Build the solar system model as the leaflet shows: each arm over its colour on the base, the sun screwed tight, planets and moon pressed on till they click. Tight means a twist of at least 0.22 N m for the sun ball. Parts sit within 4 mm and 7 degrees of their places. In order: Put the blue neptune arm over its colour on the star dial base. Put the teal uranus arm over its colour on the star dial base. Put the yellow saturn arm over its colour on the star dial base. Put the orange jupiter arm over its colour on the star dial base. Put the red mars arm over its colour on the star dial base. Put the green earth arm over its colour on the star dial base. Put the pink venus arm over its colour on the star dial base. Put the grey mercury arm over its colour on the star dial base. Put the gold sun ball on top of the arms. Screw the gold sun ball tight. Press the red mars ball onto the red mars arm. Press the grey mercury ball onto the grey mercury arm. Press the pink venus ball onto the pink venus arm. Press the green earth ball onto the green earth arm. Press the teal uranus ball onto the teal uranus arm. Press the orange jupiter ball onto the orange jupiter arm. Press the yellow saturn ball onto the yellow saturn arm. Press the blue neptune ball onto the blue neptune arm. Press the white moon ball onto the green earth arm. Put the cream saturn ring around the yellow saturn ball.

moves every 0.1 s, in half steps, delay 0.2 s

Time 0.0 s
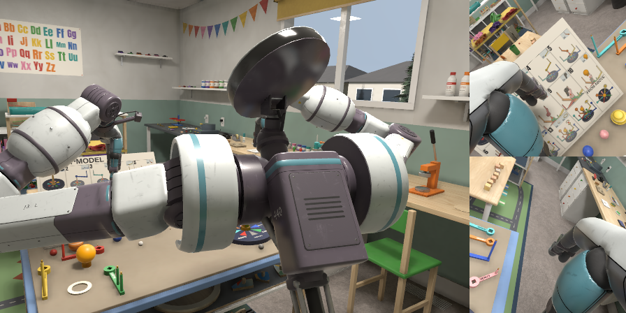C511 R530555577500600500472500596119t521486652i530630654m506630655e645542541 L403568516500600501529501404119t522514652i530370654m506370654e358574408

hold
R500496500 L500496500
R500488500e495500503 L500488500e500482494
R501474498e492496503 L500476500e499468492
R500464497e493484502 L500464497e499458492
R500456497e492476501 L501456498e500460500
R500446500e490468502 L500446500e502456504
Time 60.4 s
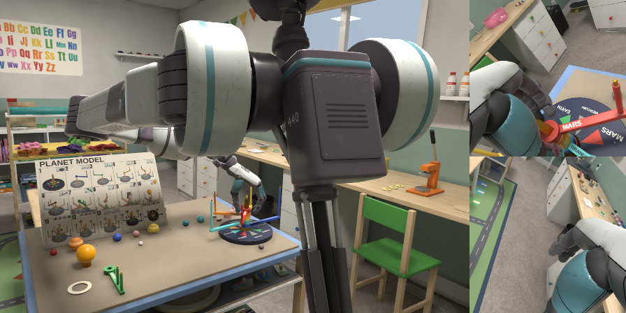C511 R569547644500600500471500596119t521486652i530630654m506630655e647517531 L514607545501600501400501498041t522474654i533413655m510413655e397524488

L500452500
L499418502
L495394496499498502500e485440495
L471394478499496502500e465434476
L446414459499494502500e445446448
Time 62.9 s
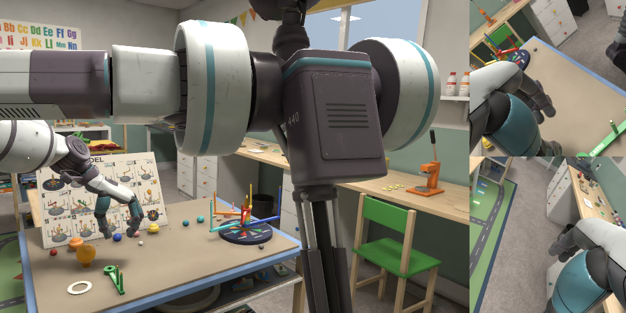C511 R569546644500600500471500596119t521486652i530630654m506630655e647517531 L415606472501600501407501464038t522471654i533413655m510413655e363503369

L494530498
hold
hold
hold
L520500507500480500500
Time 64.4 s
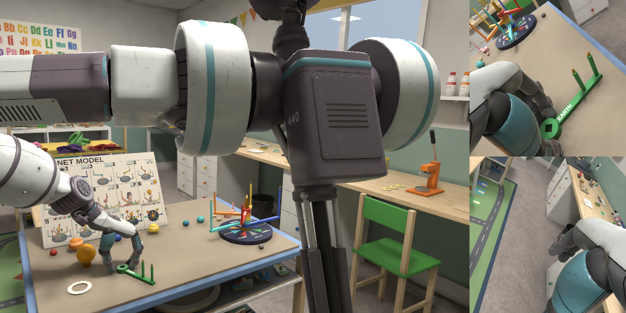C511 R569546644500600500471500596119t521486652i530630654m506630655e646517531 L420627472500600499419499442031t521468654i533415655m509418655e362507376

Lt501492499m500505500
Lt500491499m500506500
Lt501491498i500503499m499503499
Lt502480494i499509498m499507496
Lt503469490i499513497m499511494
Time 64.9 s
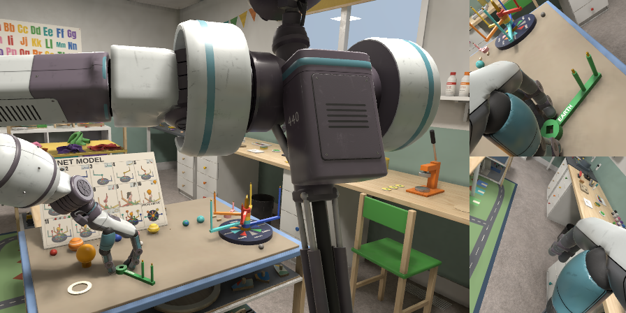C511 R569547644500600500471500596119t521486652i530630654m506630655e646517531 L420627472499600499419499442028t521467654i533414655m509423655e362507376

Lt503469489i499512497m499513494
Lt502472490i499513496
Li498514496
Lt503474491
Li497516496m500507497
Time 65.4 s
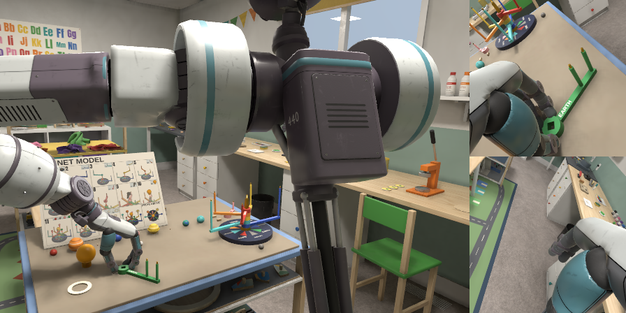C511 R569547644500600500471500596119t521486652i530630654m506630655e647517531 L420627472500600500419500442017t521459652i535416654m508428652e362507376

hold
Lt503481494i498512497m500505498
Lt501494498i499504499m500502499
Lt500501500i500500499m500500499
Li500499500m500499500
Lt500501500
Lt500502500i499500500m500499500
Lt500504500i499498500m500497500
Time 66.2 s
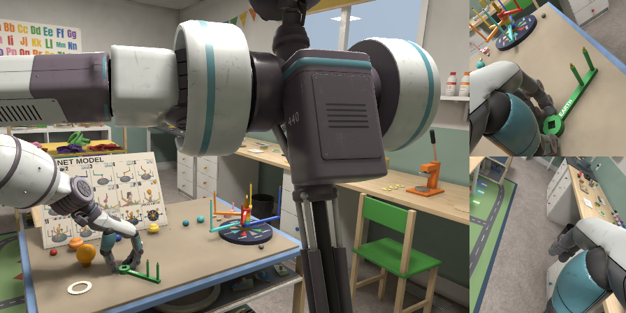C511 R569547644500600500471500596119t521486652i530630654m506630655e647517531 L420627472500600500419500442019t521460652i535414654m508427652e362507376

Lt500511501i499493500m500489501
Lt500513501i499492500m501485501
Lt501514501i499492500m501489501
Lt501513501i499497500m501496501
Lt501510501i500502500
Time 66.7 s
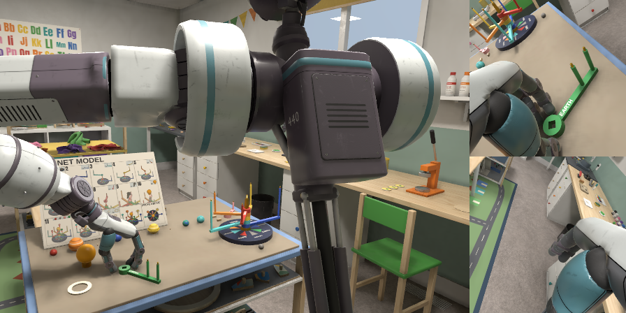C511 R569547644500600500471500596119t521486652i530630654m506630655e647517531 L420627472500600500419500442041t521470652i534405654m509412653e362507376

Lt500505501i500501500m500500501
Lt500500501i500504500
Lt500498500i500504500
Lt500498500
Li500504500
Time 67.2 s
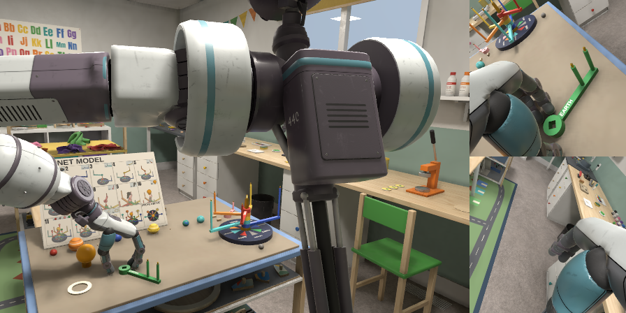C511 R569547644500600500471500596119t521486652i530630654m506630655e646517531 L420627472500600500419500442042t522473653i533409654m509412655e362507376

Lt500495499i500501500m500503499
Lt501488498i500504499m500507498
Lt501483497i499506499m500509498
L502498501t501485497m500505498
L502474501t499508502i500499501m500495502
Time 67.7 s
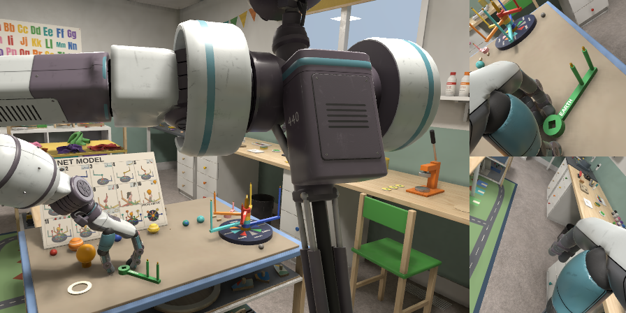C511 R569547644500600500471500596119t521486652i530630654m506630655e646517531 L420627472500600500419500442028t522464652i533414654m509418653e362507376

L500446500t499513503i501498501m500493502
L500434500t499515503
L500440500t500505500
L501464498t500499499
hold
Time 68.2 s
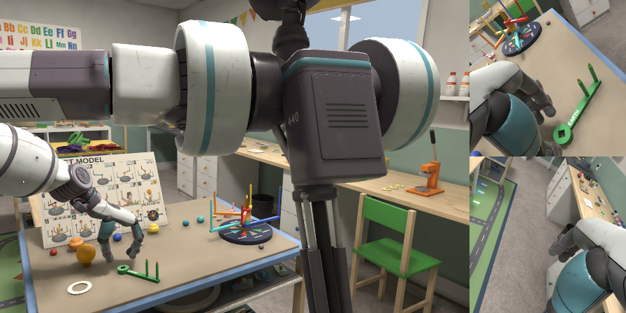C511 R569546644500600500471500596119t521486652i530630654m506630655e647517531 L420614472500600500419500442041t521474654i534412655m509413654e363503370

hold
Lt500499500
L500500500500498500500
L501498498500488500500
L504500495500474500500
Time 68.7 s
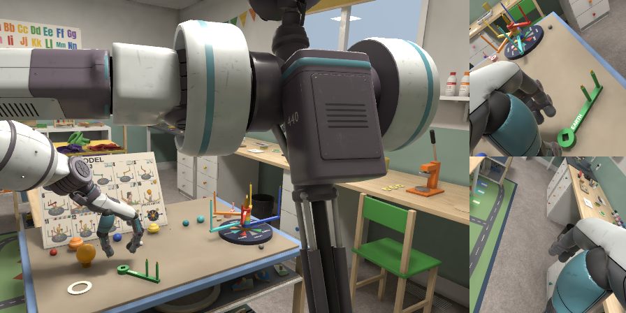C511 R569547645500600500471500596119t521486652i530630654m506630655e647517531 L420614473500600500419500441038t521471653i534412655m509413654e363503369

L504512493500464500500
L504522493500460503500
L504532495502464501500
L503550500
L502558501500494500500
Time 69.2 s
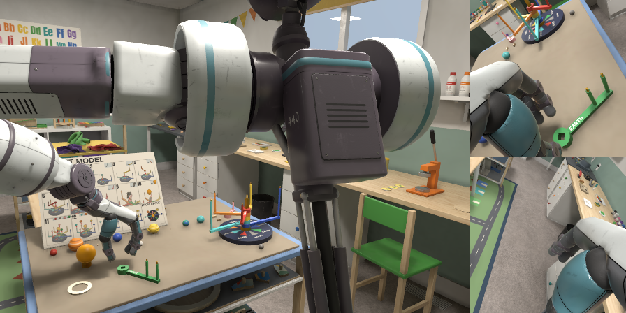C511 R569546644500600500471500596119t521486652i530630654m506630655e647517531 L421618471500600500439500420038t521471653i534412655m509413654e364501366

L500550500500498500500
L499530502t500498500i500503500m500503500
Lt500496500i500506500m500505500
L500506497
Lt500495500i500506500m500505500
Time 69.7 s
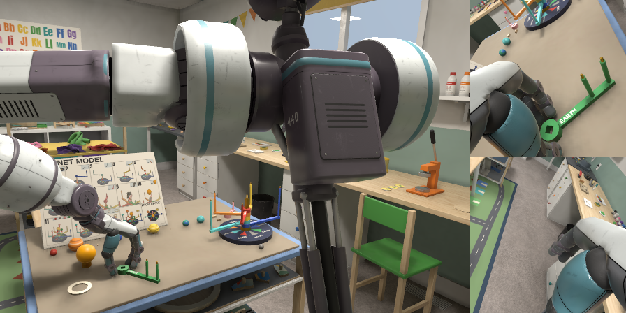C511 R569546644500600500471500596119t521486652i530630654m506630655e646517531 L422627472500600500442500419035t521471653i534415655m509416654e363505371

Lt501495500i500507500m500505500
Lt501494500i500507500m500505500
Lt501494500i499508499m500505500
Lt500494500i499509499m500505500
Lt500499500i499509499m500500499
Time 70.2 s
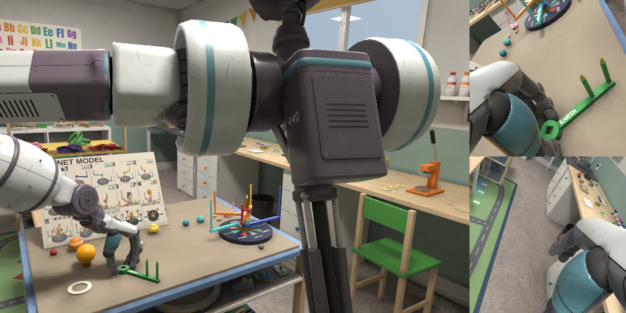C511 R569547644500600500471500596119t521486652i530630654m506630655e647517531 L422627472500600501442501419026t521467654i534420656m509422655e363505371

Lt501491498i499506498m500504498
Lt502479494i498511496m499509496
Lt504468489i498515494m499514494
hold
Lt504469490i497516495
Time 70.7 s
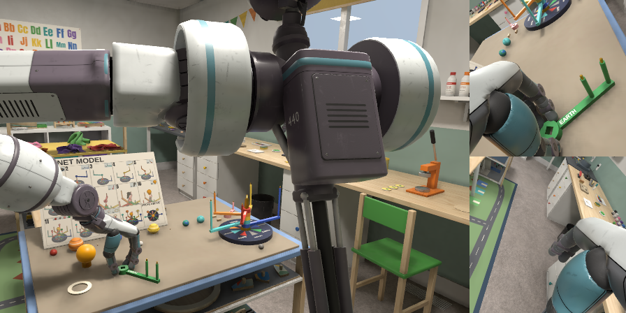C511 R569547644500600500471500596119t521486652i530630654m506630655e646517531 L422627471500600500442500419022t521466653i534423655m509424654e363505371

Lt503470490m499514495
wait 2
L497486500
L497460500
L498420499
L501390498e521470439
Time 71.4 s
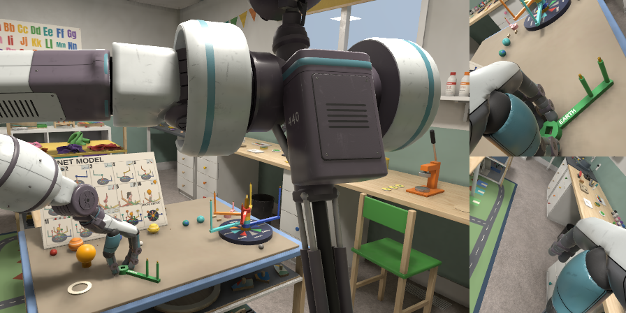C511 R569547644500600500471500596119t521486652i530630654m506630655e647517531 L421625471500600500442500419021t521465653i533423655m508424655e363503369

L503374500
L506372505
L520384525
L538402554498498499500
L558438583498496499500
